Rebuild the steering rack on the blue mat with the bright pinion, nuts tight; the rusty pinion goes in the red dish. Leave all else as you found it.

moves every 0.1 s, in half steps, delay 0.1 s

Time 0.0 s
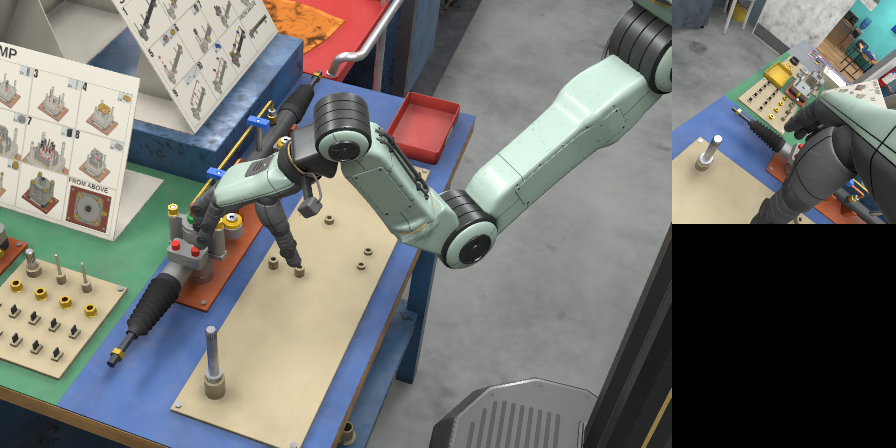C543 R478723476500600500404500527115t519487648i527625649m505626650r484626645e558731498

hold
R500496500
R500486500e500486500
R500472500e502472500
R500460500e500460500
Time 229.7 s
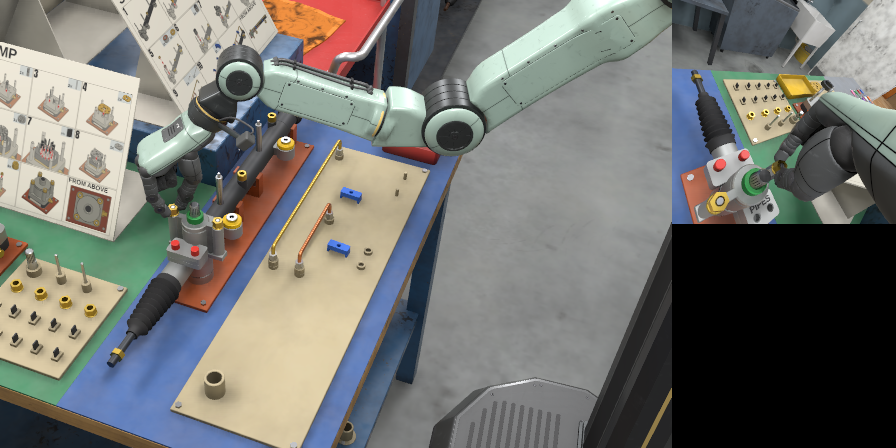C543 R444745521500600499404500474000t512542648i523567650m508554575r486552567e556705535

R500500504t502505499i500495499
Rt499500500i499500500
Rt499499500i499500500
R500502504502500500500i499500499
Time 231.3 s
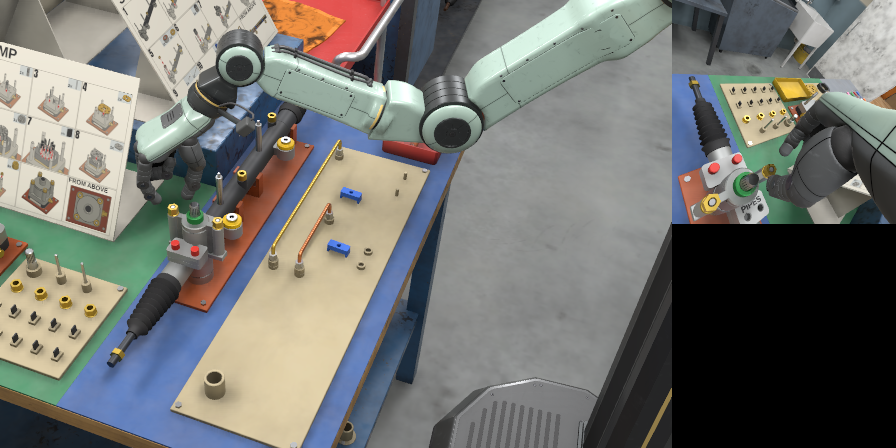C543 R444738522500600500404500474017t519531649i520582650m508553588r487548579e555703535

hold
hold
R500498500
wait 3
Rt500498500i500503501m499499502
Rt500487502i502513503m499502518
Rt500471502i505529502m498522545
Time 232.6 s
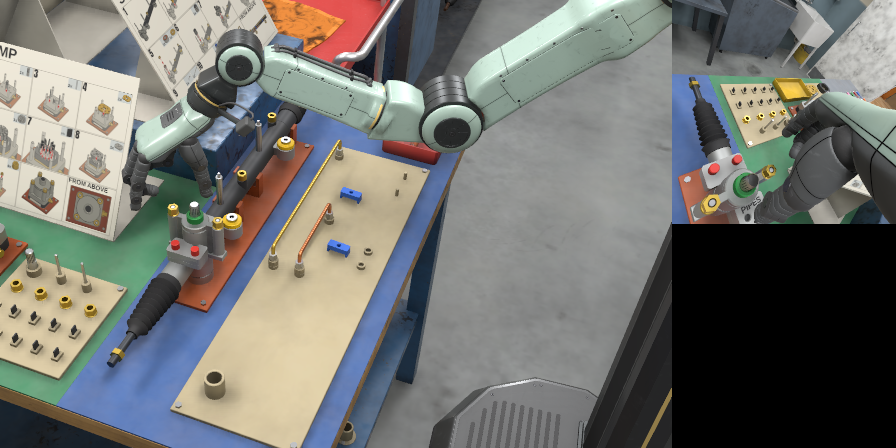C543 R444738521500600500404500474094t519495650i528620651m507595647r487548580e554703535

Rm501514500
R502498500i501500500m500499500
R506480500500502500500t500504501i500496500m500492499
R512456501500504500500t500507501i500493500m500489499
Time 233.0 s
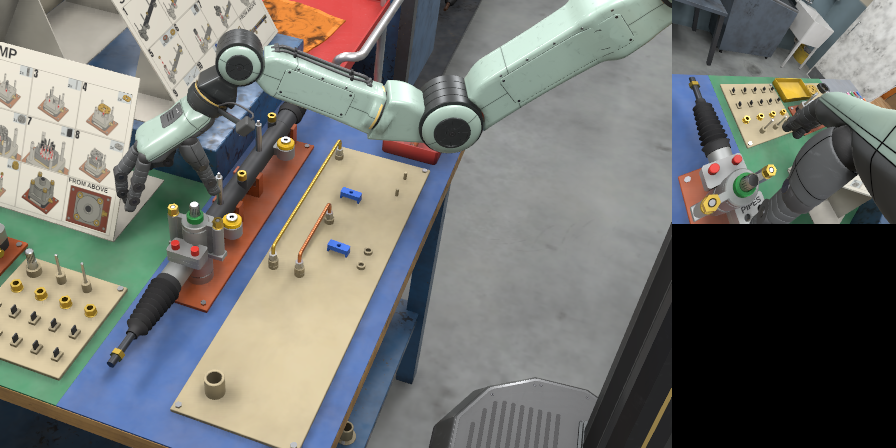C543 R444738521500600500404500474115t520487648i531624650m508625650r487548580e555703535

R530452506500510500500t500510501i500491500m500489500
R555466511500516500500t499510500i500493498m500489500
R571488514500522498500t499511500i500493499m500489500
R577508514500524498500t499511500i500492500m500489500
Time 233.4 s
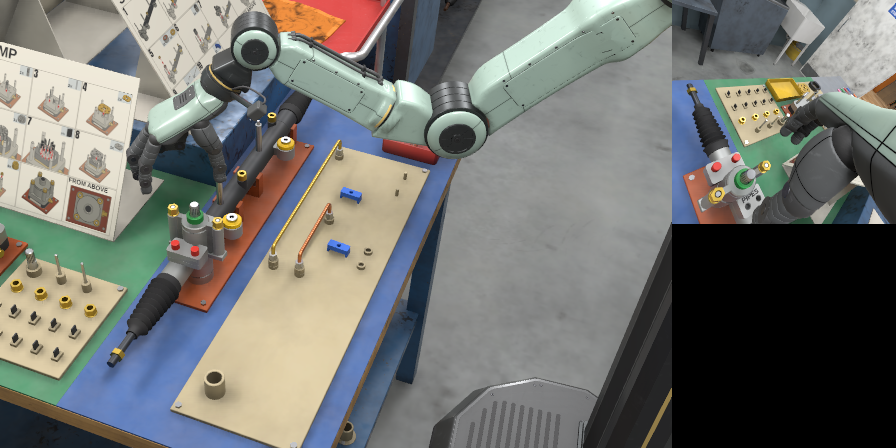C543 R450729523499600500402499481095t520497649i530613650m508610650r487548580e558707534

R577522514500524498500t500511500i500491500m500489500
R575530516500524498500t500511500i500489500m500489500
R575536516500524498500t500510500i500489500m500489500
R575540514500524498500t500510500i500489500m500489500
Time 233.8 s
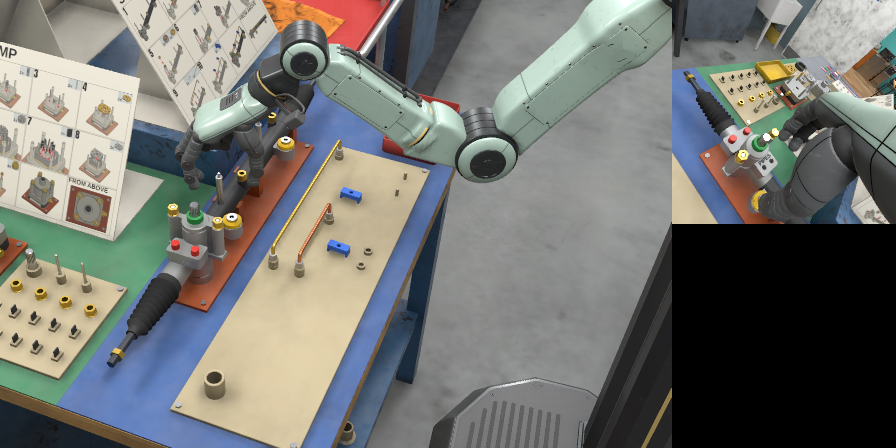C543 R467733526499600499400499499069t519511649i530602650m508597650r487548580e572718533

R573544514502522498500t500510500i500489500m500489500
R571548514502522498500t500509500i500489500m500489500
R571550514500522498500t500510500i500489500m500489500
R569550512500522498500t500510500i500489500m500495500
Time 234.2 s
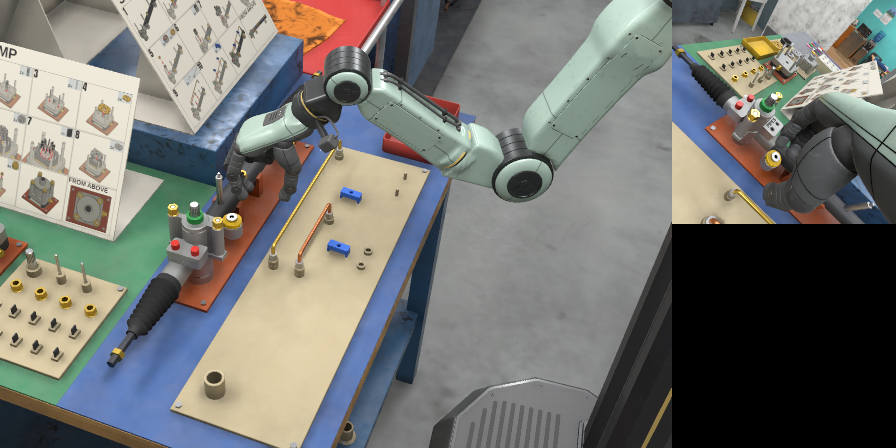C543 R483742529499600500401499517044t519523649i530588650m508583650r487548580e589727533

R567556513500520498500t500511500i500495500m500495500
R563562513500520498500t500506500i500495500m500498500
R547562510500516498500t500504500i500496500
R526558505502508500500i500498500m500499500
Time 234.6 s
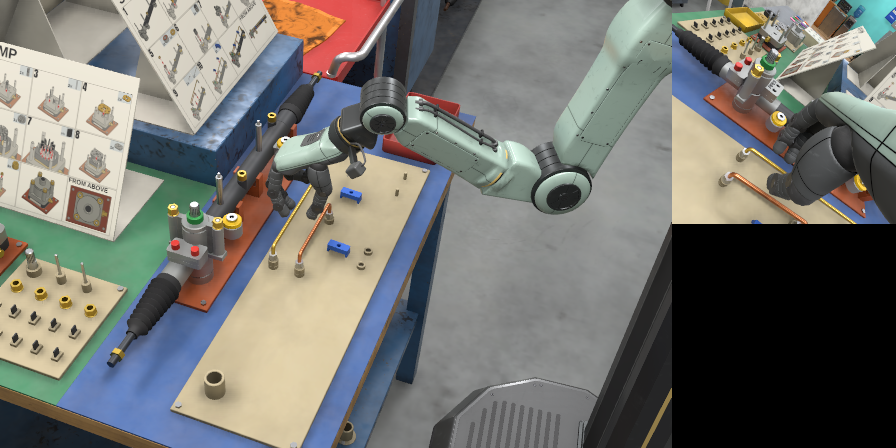C543 R498754531500600499405500532024t519534649i530578650m508575650r487548580e606733533

R510540501t501511497i500495498m500495498r500500498
R502518500t500502500i500499500m500499500r500500501
Rt501506498i500497499m500498499r500500499
Rt500496501i500502501m500503501r500500501
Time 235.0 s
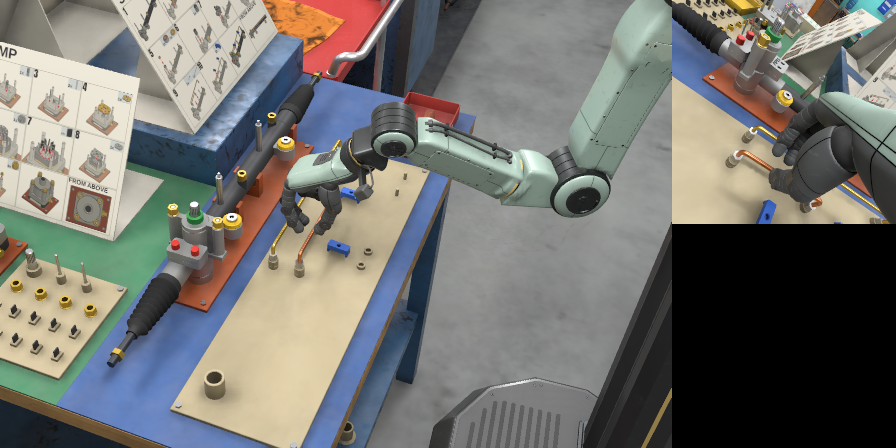C543 R501763532500600500407500536013t520541648i530573649m508572649r487548579e612734533

Rt500498501i500501501
Ri500501501m500502501
hold
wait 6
R500520500
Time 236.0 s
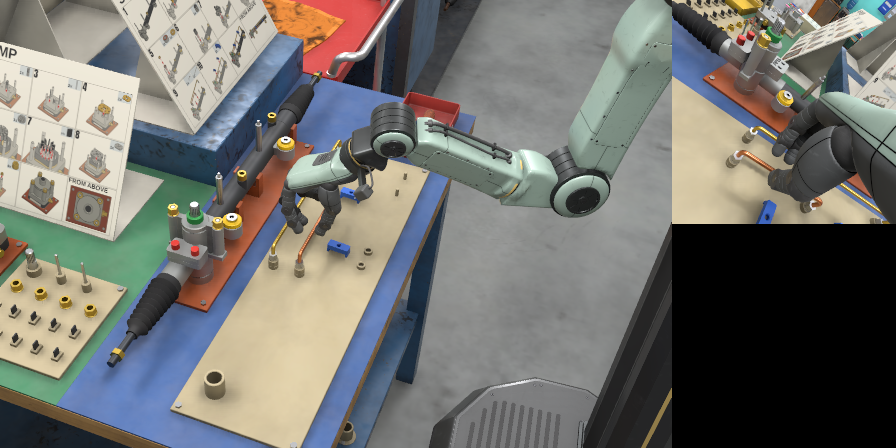C543 R501763532500600500407500536018t520538649i530574650m508575650r487548580e612734533

R500536500
R502528500
hold
hold
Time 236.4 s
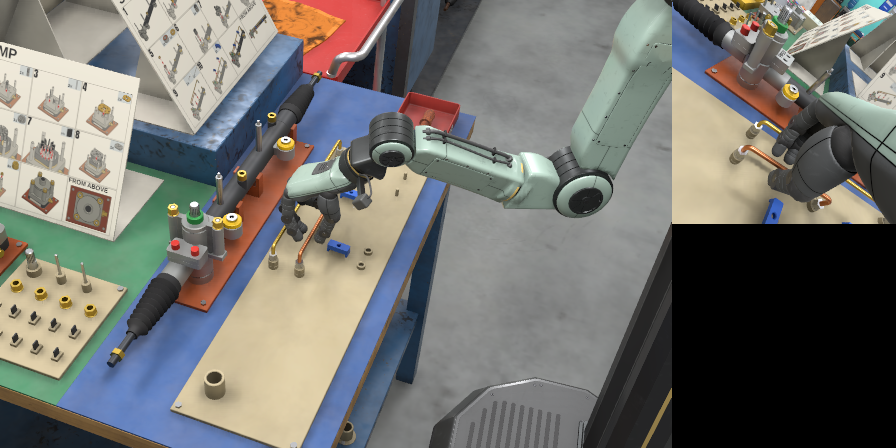C543 R501768532500600500407500536018t520538649i530574650m508575650r487548580e613735533

R500500500
Rt500503500i500497500m500498500
Rt500506500i500494500m500495500
Rt500506500i500494500m500495500
Rt500506500i500494500m500495500
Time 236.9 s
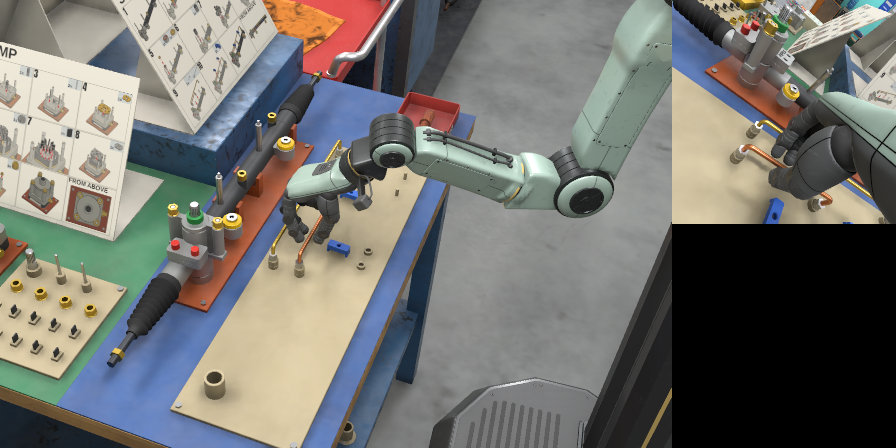C543 R501768532500600500407500536011t520541649i530571650m508572650r487548580e614735533

Rt500505500i500494500m500495500
Rt500501500m500495500
Ri500499499m500494500
Rt500506498i499496498m500499499
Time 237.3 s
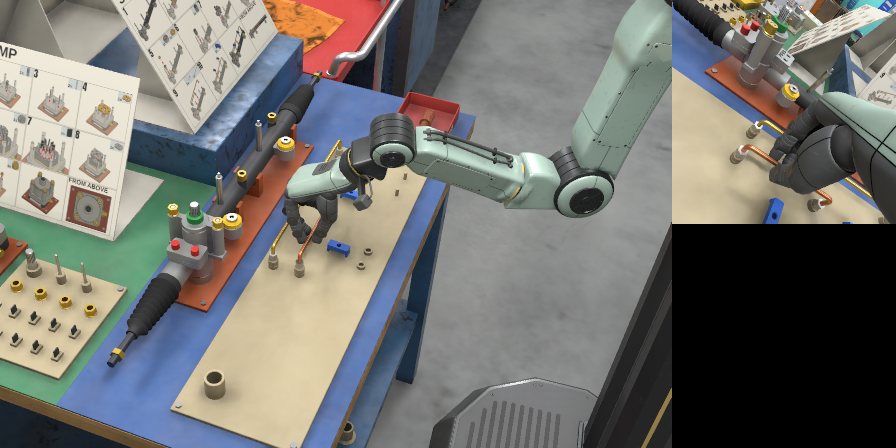C543 R501768532500600500407500536004t520543650i531566651m508567650r487548580e613735533

Rt501512496i499495498m500499498r500501497
Rt501515495i499494498m500498497r500500496
R500498500t501513496
R500490500t501511497m499495498r500500497
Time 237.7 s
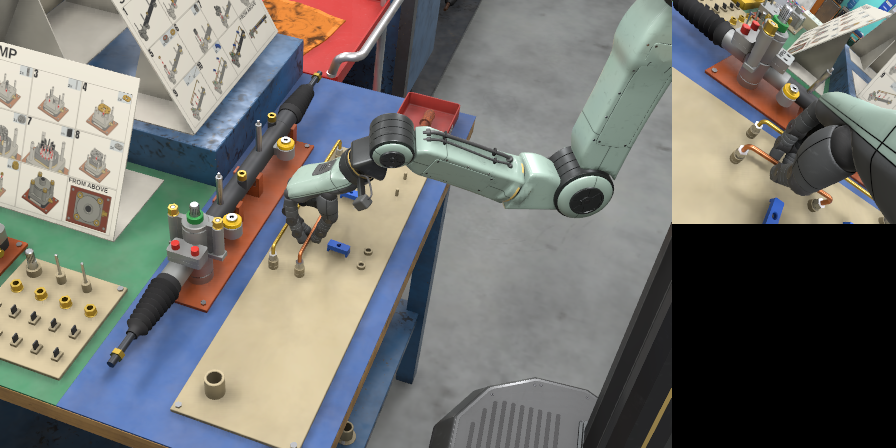C543 R501768532500600500407500536003t520545649i531566651m509567650r487549576e614735533

R500482500r500500497
R500474500r500500497
R500472500m500496498r500501497
R498482500500500498500r500501497
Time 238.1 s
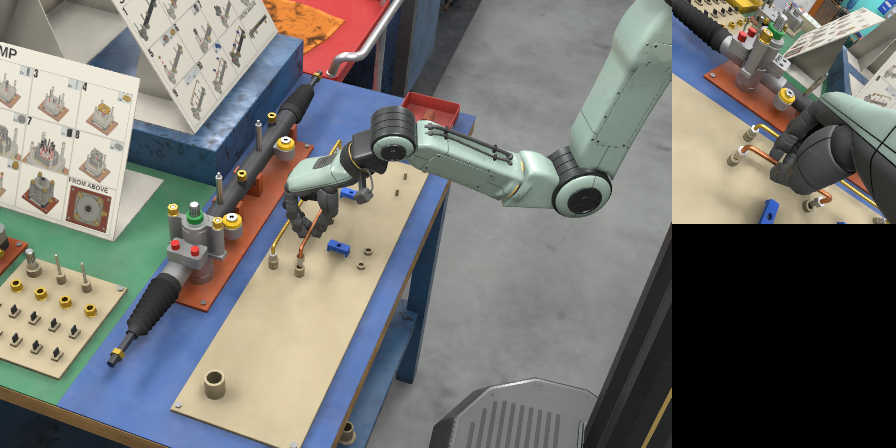C543 R501763532500600500407500536003t520545649i531566650m508567650r487549573e613734533

hold
R500498500r500501497
hold
R500496500
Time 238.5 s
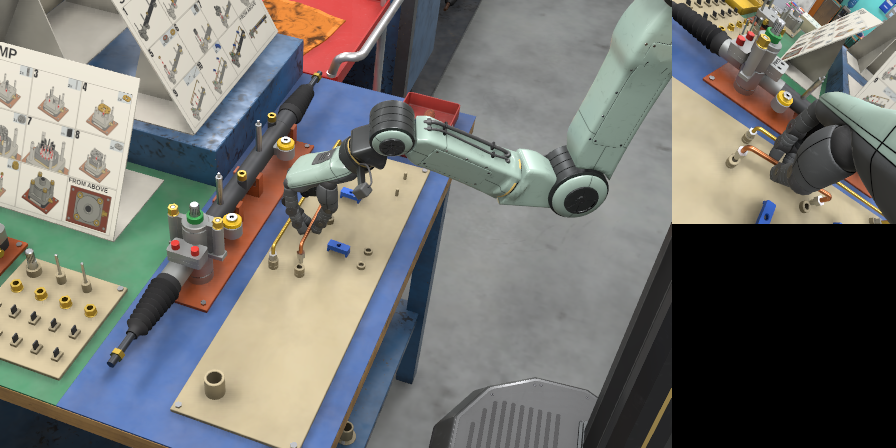C543 R501762532501600500407501536003t520545649i531566650m508567650r486550569e611734533

R496476502r500501498
R488454503
R466446506500502500500
R441444511
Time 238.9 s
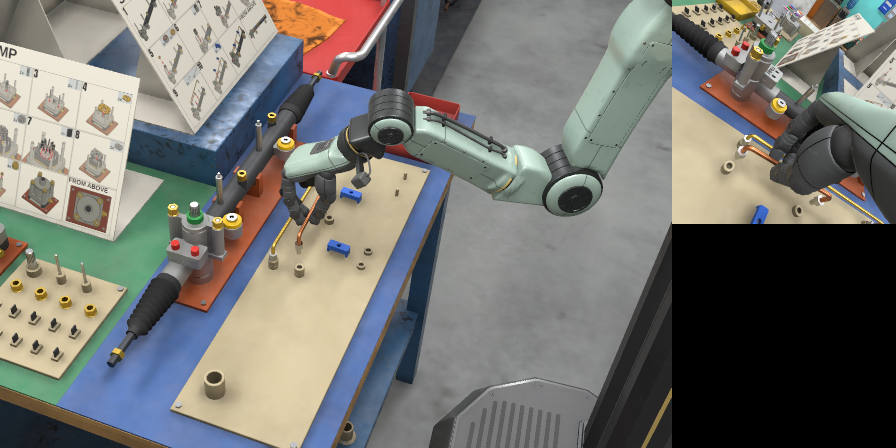C543 R499755532500600500407500536003t520545649i531566650m508567650r486551567e608734533

R423450514500502500500
R413456515502504500500
R411462515
R413462515500502502500
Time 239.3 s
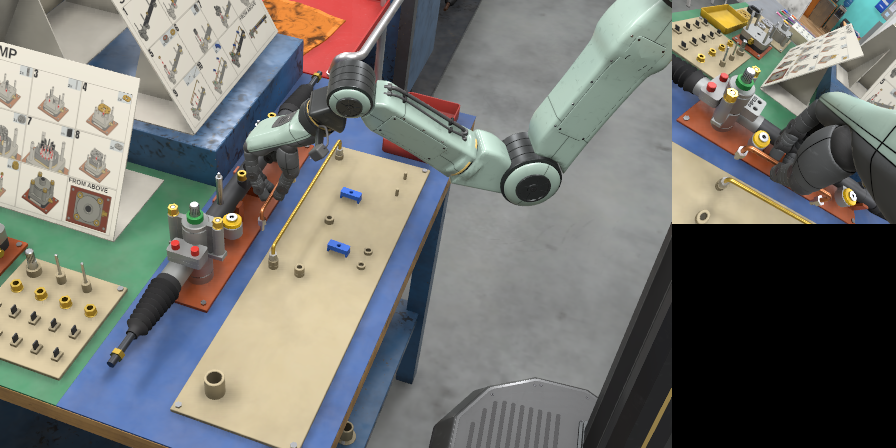C543 R482745535501600501408501538003t520545649i531566650m508567650r486551567e590728532

R415464516500504504500
R419468516
R439486511502502502500
R460508506
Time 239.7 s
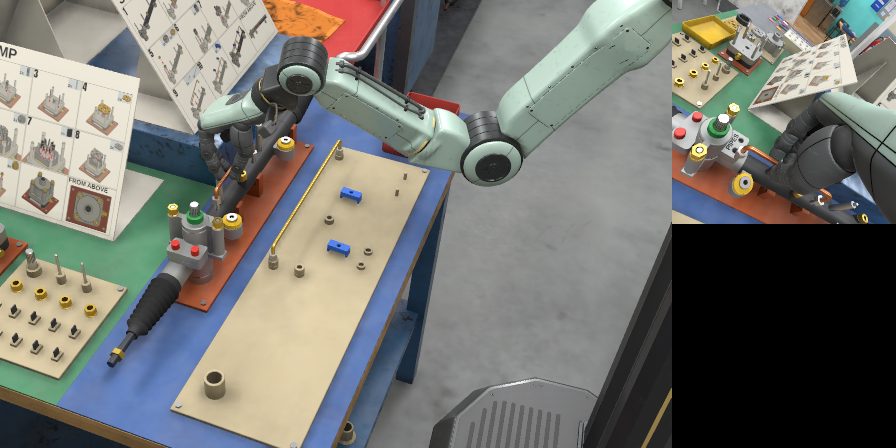C543 R464738539500600501408500540003t520545649i531566650m508567650r486551567e573719533

R482528501
R496536500
R502526500
hold
